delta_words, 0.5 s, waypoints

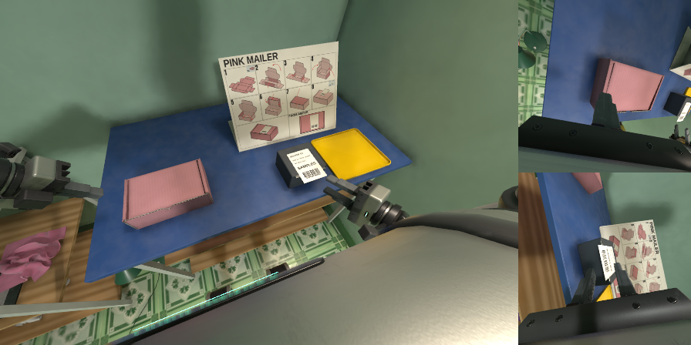R 192 403 239, -64 25 73, -10 -97 24, 34. L -392 367 198, 34 90 29, 84 -43 34, 0. Base. Head -19 55. Camera 1273, 0 82 57, 100 0 0

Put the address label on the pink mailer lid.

R left 24 down 15 away 30 tipaway 0 L right 0 B500500500 E500500
